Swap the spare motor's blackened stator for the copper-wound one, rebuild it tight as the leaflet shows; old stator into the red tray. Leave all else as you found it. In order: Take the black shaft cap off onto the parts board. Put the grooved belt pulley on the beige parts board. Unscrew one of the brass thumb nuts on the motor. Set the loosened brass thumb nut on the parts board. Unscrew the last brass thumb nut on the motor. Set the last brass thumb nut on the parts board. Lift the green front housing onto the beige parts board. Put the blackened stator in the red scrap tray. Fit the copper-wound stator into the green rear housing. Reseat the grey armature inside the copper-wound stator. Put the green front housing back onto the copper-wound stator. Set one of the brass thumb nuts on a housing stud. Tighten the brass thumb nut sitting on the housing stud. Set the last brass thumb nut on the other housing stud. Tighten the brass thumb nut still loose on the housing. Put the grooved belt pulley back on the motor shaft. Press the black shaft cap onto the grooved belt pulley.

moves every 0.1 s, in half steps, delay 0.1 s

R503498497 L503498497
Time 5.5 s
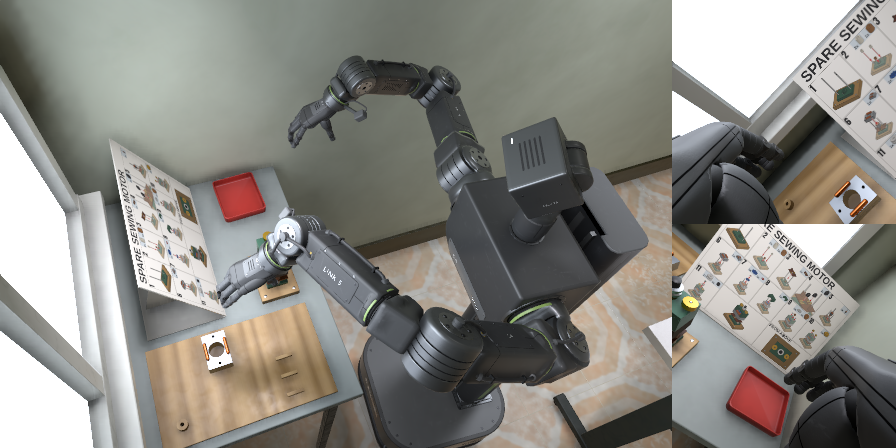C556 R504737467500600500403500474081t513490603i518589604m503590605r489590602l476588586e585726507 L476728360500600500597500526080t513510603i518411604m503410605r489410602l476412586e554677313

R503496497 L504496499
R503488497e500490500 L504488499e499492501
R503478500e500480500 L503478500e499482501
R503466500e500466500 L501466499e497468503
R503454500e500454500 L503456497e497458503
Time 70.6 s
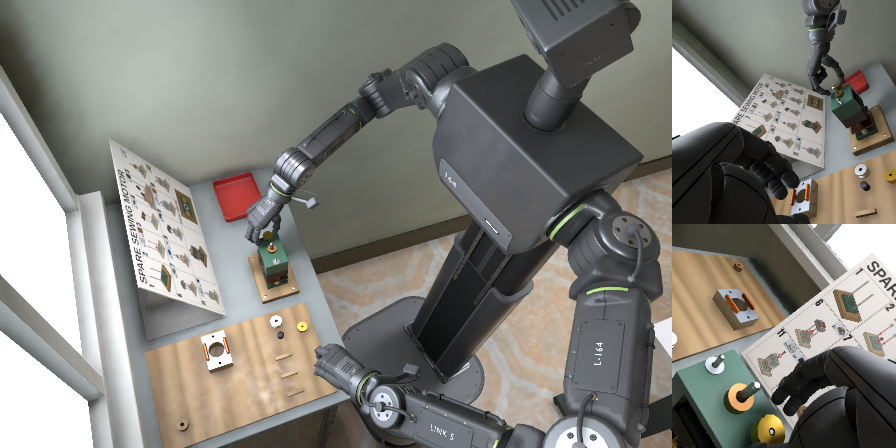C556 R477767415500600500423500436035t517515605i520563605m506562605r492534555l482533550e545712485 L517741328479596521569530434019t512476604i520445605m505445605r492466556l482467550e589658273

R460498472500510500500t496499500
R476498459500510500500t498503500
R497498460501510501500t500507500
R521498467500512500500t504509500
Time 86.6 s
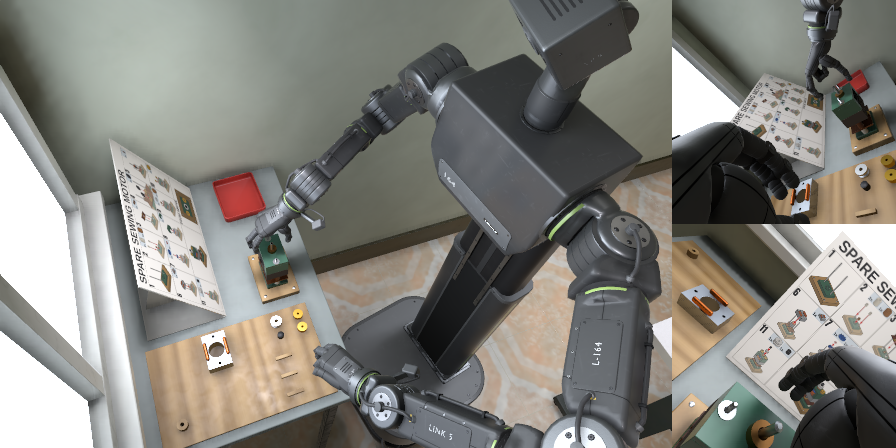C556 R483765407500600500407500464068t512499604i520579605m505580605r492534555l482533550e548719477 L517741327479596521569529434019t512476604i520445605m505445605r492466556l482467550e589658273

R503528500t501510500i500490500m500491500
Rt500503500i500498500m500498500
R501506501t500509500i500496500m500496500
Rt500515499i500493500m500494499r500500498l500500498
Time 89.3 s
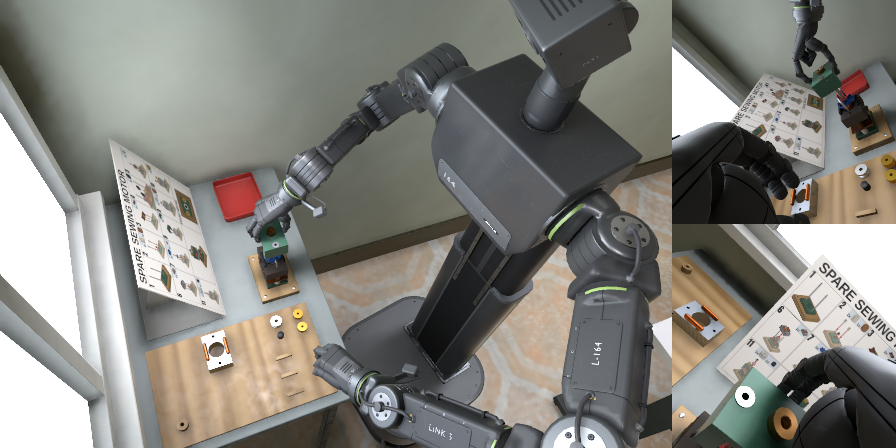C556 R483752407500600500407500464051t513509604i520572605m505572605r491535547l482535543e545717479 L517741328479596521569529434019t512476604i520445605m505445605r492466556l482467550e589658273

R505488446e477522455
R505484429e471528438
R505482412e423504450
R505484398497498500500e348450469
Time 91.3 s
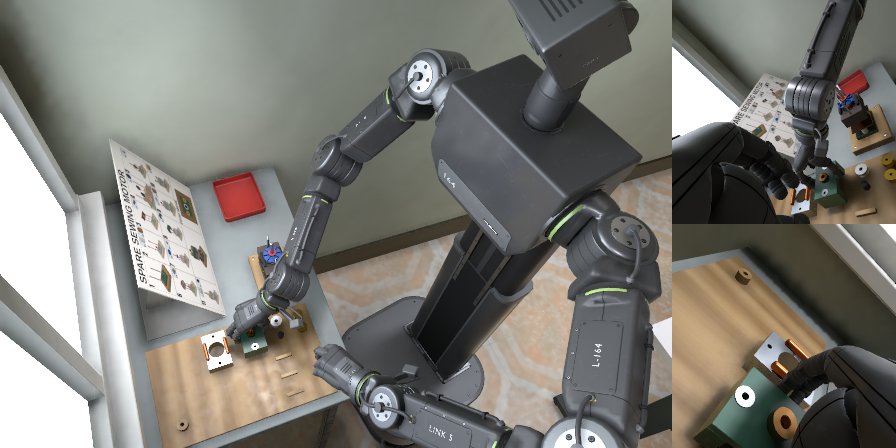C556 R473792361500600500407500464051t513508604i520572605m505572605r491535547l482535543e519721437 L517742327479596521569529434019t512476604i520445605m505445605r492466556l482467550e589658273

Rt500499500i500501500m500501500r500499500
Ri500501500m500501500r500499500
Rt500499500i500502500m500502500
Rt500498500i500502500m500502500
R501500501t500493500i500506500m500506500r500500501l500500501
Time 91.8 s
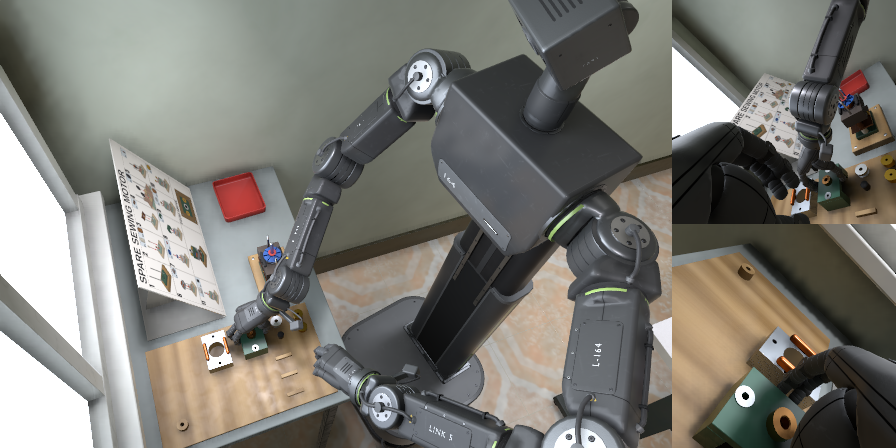C556 R473794362500600500407500464056t513506605i520574605m505574605r491535547l482535542e519721437 L517741327479596521569530434019t512476604i520445605m505445605r492466556l482467550e589658273

Ri500505500m500505500r500500503l501498502
Rt500496500i500502500m500502500r500499503l500499503
Rr500499506l501498505
Rt500501500
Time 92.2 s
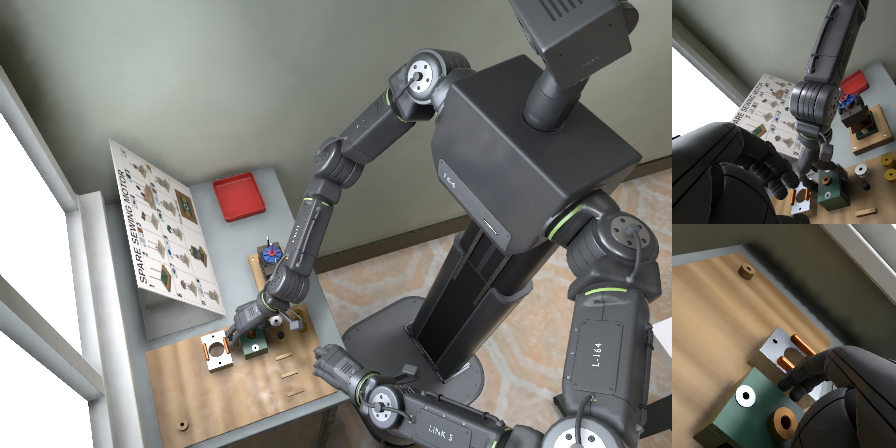C556 R473794362500600500407500464066t513500605i520578605m505578605r491534550l482534545e520721436 L517742327479596521569530434019t512476604i520445605m505445605r492466556l482467550e589658273

Rl500500503
Rr500500502l500500501
Rl500500501
Rr500500501
Rl500500501
hold
R501490501
R501474504
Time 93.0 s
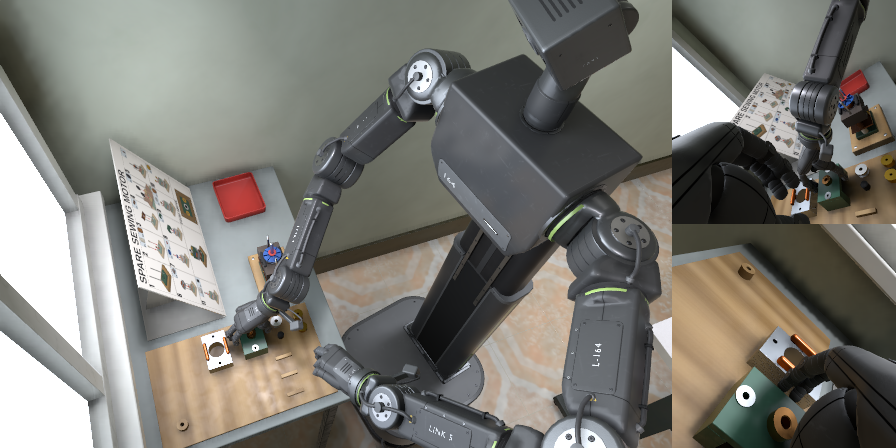C556 R473794362500600500407500464064t513501605i520578605m505578605r492534555l482533550e520721436 L517741327479596521569530434019t512476604i520445605m505445605r492466556l482467550e589658273

R503454508t500494500i500506500m500506500
R507434518t500489499i500509500m500511500
R513416532i500509499m500511500
R520402551i500506499
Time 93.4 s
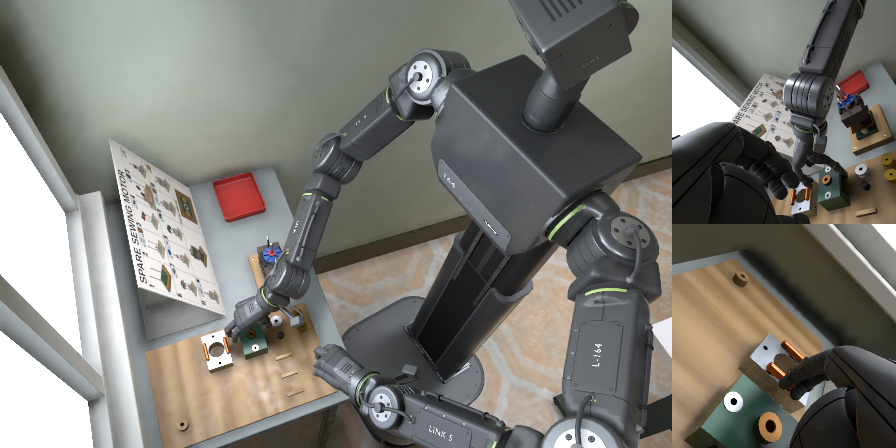C556 R474786363500600500407500464080t513493604i520586605m505585605r491534555l482533550e518720443 L517742327479596521569530434019t512476604i520445605m505445605r492466556l482467550e589658273

R526394565e481470588 L499500510501498499500
R530390575e480462592 L490500524504494496500
R529394582t500499500 L479504544510488493500
R526402593 L468506564514484489500
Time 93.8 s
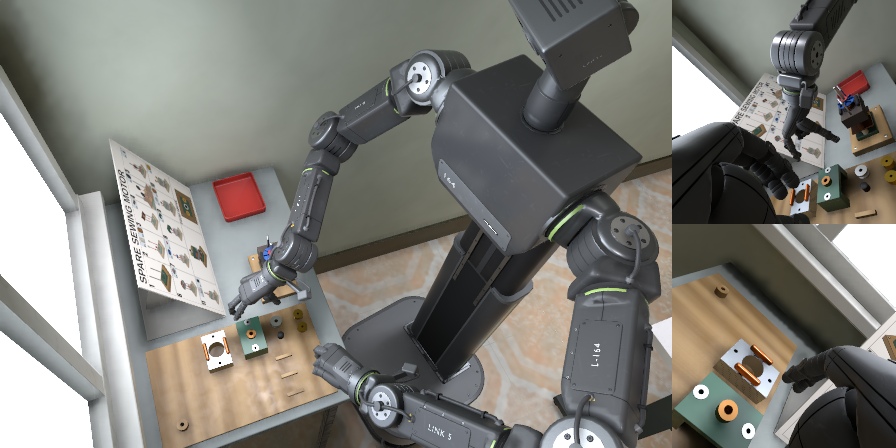C556 R478769373499600499407499464081t513490603i520589604m505590605r491534555l482533550e516714458 L516742329480596522571529436019t512476604i520445605m505445605r492466556l482467550e588660273

R517420606 L458510585520478486500
R508442620 L450512602524472481500
R498464630 L443514615528468480500
R491482637 L442514622530466479500e448594553
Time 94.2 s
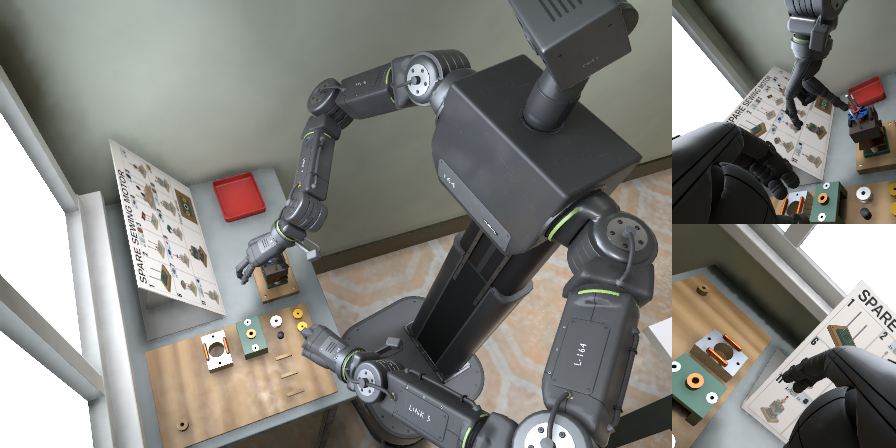C556 R480757387500600499407499464081t513489603i520589604m505590605r491534555l482533550e515707471 L510743341484595528579529446019t512476604i520445605m505445605r492466556l482467550e582667277

R487492639 L440514624531466480500e452602563
R486496637 L440514624530466481500e453602574
R484496636 L440514624531466480500
R483494635 L440514624531464480500
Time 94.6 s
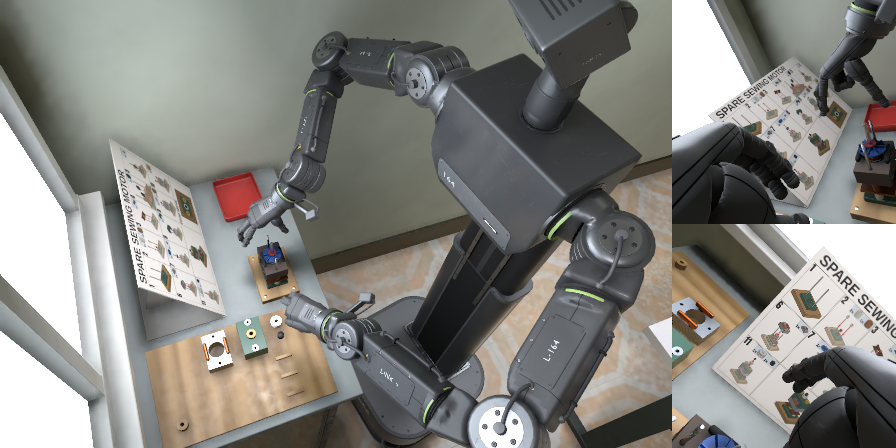C556 R478755413500600499407500464081t513489603i520589604m505590605r491534555l482533550e517683493 L499746364490590543592525469019t512476604i520445605m505445605r492466556l482467550e572686290

R477488632 L442514619530466479500
R471482629 L444514614528466480500
R467478619 L451516601525470483500
R466478606 L463518584521474487500
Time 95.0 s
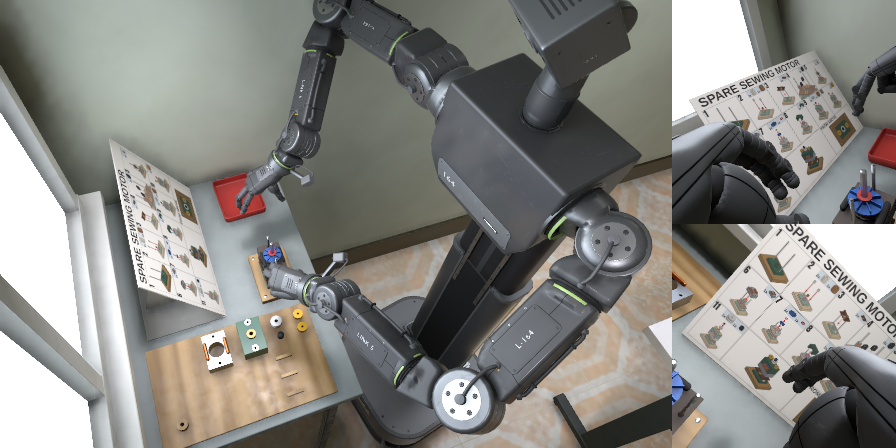C556 R475754432500600499407499464081t513489603i520589604m505590605r491534555l482533550e516664498 L491748382492584554598517488019t512476604i520445605m505445605r492466556l482467550e567697302

R471486587 L472524568515482490500
R478502568 L482530558e485532569
R486520545 L488536550504494499500e488524561
R493534527 L493538541
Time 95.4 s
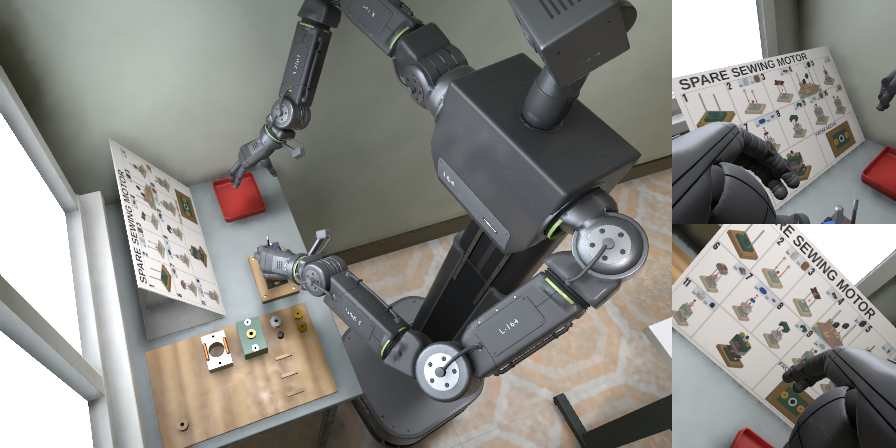C556 R469752449500600499407500464081t513489603i520589604m505590605r491534555l482533550e515649497 L485753396492578562600510501019t512476604i520445605m505445605r492466556l482467550e564706318

R499532513 L497530528
L502518516
L503506506
hold
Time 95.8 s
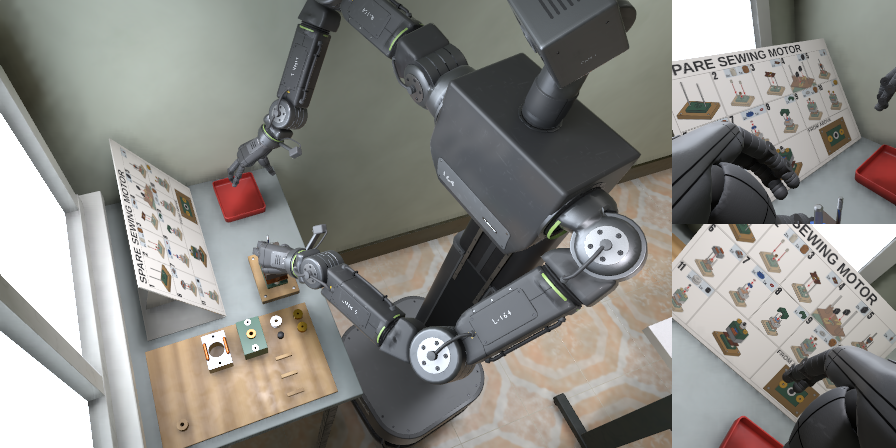C556 R468757452500600500407500464081t513489603i520589604m505590605r491534555l482533550e515653497 L484757401491578562599510502019t512476604i520445605m505445605r492466556l482467550e563708322

hold
hold
hold
hold
hold
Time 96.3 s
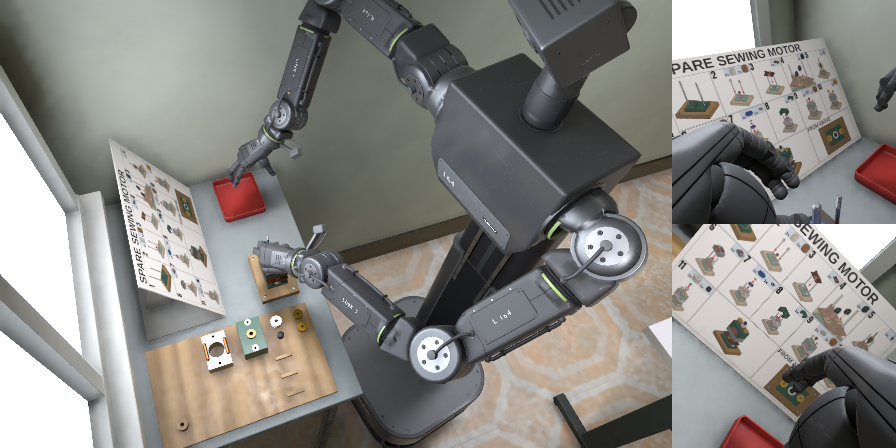C556 R468757451500600500407500464081t513489603i520589604m505590605r491534555l482533550e515653497 L484758401491578562599510502019t512476604i520445605m505445605r492466556l482467550e564708323

R504498499 L503498497
hold
hold
L504500499
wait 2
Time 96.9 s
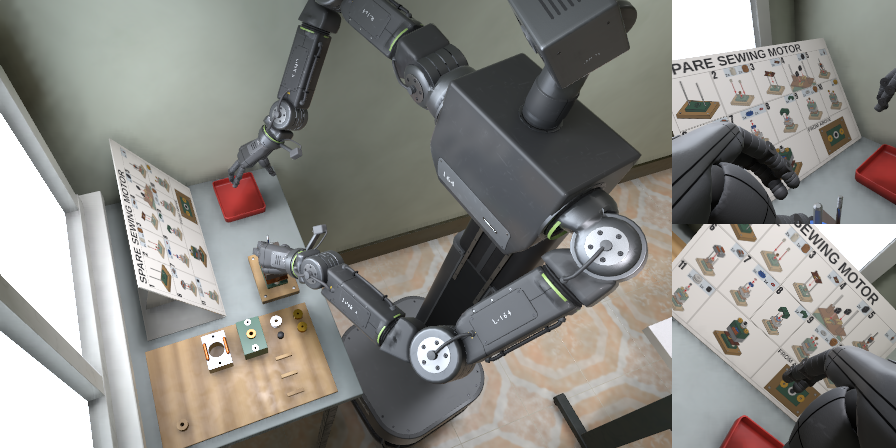C556 R468757451500600500407500464081t513489603i520589604m505590605r491534555l482533550e515653497 L484758400491578562599510502019t512476604i520445605m505445605r492466556l482467550e564708323

hold
Rr500500501
Ri499500500r500498510l501498505
Ri498500500m499500500r499507532l501500522
Rm498500500r496537545l498520539
